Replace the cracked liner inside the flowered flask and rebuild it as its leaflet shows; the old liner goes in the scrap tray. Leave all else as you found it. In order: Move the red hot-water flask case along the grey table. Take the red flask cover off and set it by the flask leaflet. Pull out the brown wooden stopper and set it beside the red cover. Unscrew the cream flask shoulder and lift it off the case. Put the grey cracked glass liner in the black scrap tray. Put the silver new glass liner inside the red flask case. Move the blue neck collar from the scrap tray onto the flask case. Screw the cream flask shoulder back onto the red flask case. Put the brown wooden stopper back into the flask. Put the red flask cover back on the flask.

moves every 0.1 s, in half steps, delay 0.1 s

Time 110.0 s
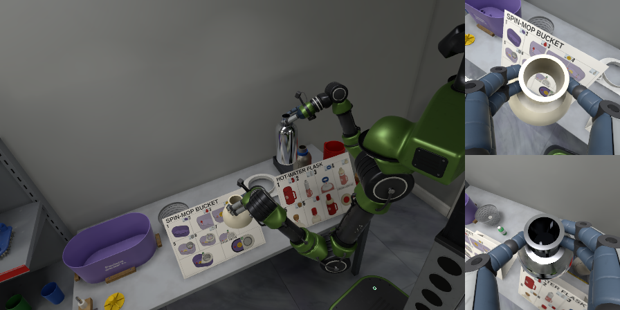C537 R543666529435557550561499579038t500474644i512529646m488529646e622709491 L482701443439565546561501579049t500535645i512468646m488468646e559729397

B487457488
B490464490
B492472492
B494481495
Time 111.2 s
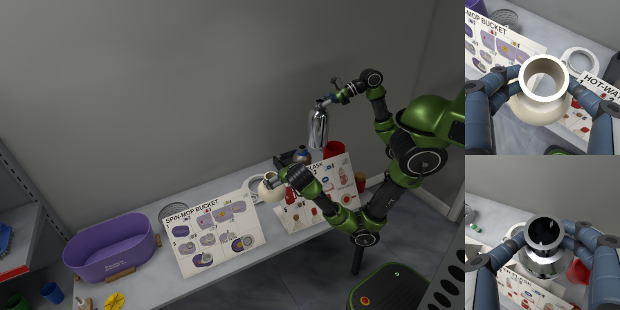C537 R589666559439557555566499575038t500474644i512529646m488529646e669709516 L522701478443565551567501574049t500535645i512468646m488468646e599729427

B513441489
B512446490
B510454491
B507464493
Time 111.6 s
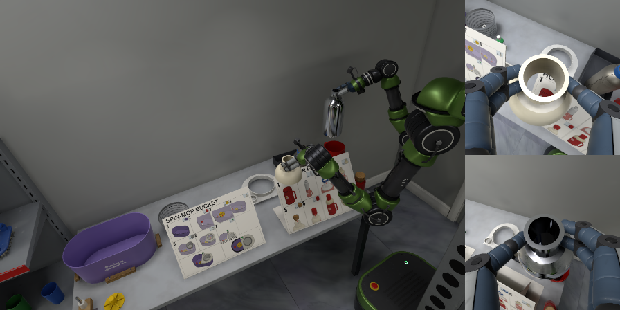C537 R610666578440557557568499573038t500474644i512529646m488529646e689709532 L541701499444565552569501572049t500535645i512468646m488468646e616729445

B505478495
B502491498
hold
hold
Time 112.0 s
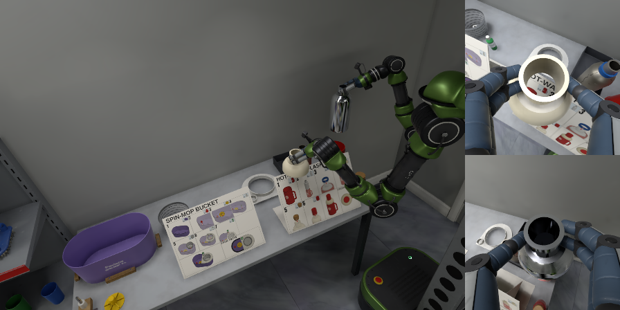C537 R617666583441557557569499572038t500474644i512529646m488529646e694709536 L546700504445565553570501572049t500535645i512468646m488468646e620729450

hold
hold
hold
hold
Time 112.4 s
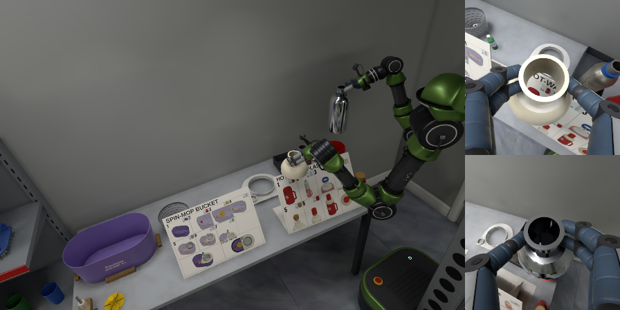C537 R615666582441557557569499572038t500474644i512529646m488529646e694709536 L545701503445565553570501572049t500535645i512468646m488468646e620729450

hold
hold
hold
hold
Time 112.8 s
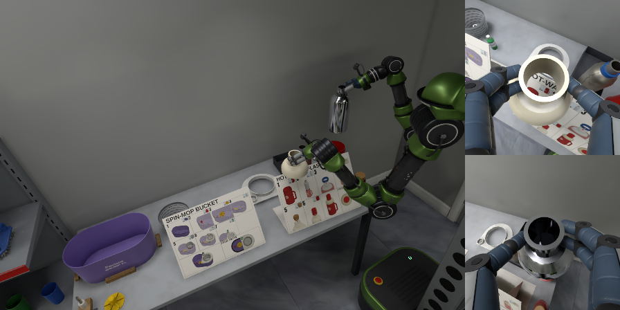C537 R615666582441557557569499572038t500474644i512529646m488529646e694709536 L545701503445565553570501572049t500535645i512468646m488468646e620729450

hold
R504500500
R503518497
R502540494
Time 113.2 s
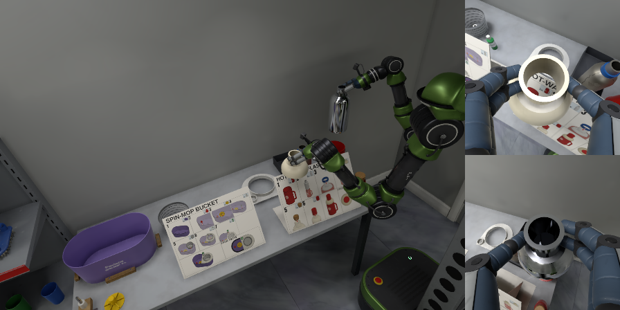C537 R615666582441557557569499572038t500474644i512529646m488529646e694709536 L545701503445565553570501572049t500535645i512468646m488468646e620729450

R502562494
R502574494
R502578494
R502580494501500498500
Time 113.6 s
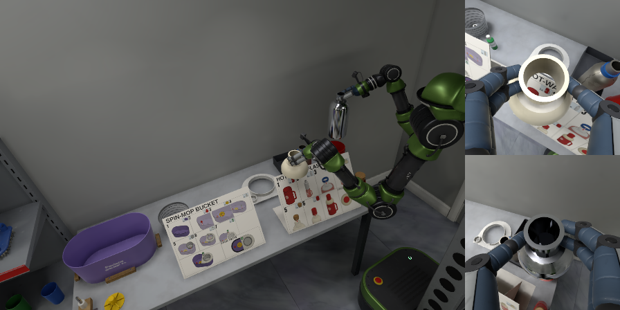C537 R615677581441557557569499572038t500474644i512529646m488529646e699714532 L545701503445565553570501572049t500535645i512468646m488468646e620729450

R502574494
R502566494
R503556497
R503550497
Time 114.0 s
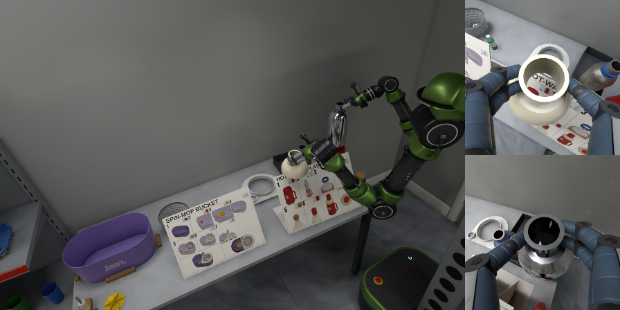C537 R614690580442558557569498572038t500474644i512529646m488529646e705720526 L545701503445565553570501572049t500535645i512468646m488468646e620729450

R505548498
R505550498
R503562499
R503576499
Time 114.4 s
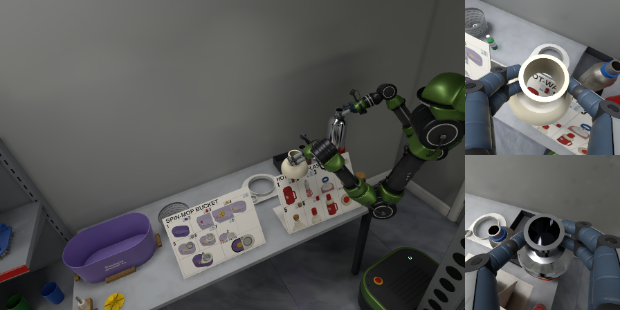C537 R614698580442558557569498572038t500474644i512529646m488529646e710723522 L545701503445565553570501572049t500535645i512468646m488468646e620729450

R504590500t500530488i500471489m500471489 Lt500464487i500527492m500526492
R505600498
R505604498
R504604500
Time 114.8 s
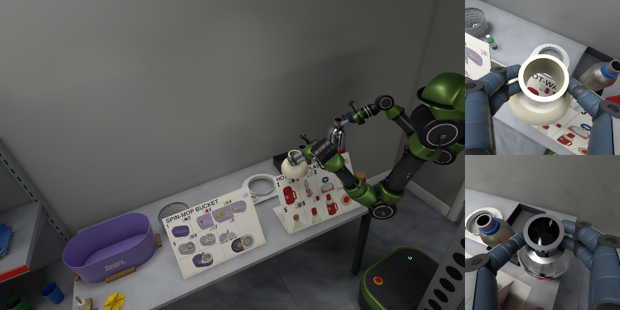C537 R614714580442558557569498572038t500474644i512529646m488529646e717727517 L545701503445565553570501572049t500535645i512468646m488468646e620729450

R504604500
R504602500
R505590498
R503574497
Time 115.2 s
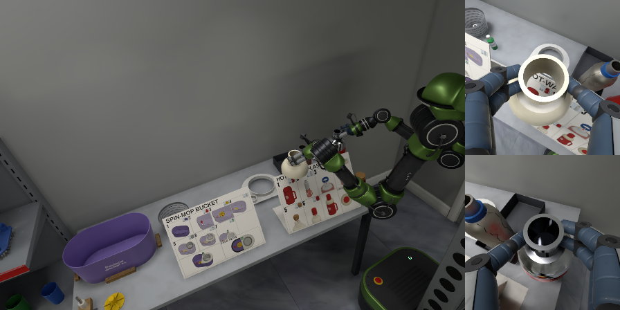C537 R614732581442558557569498572038t500474644i512529646m488529646e723729512 L545701503445565553570501572049t500535645i512468646m488468646e620729450

R503550497
R503532497
hold
hold
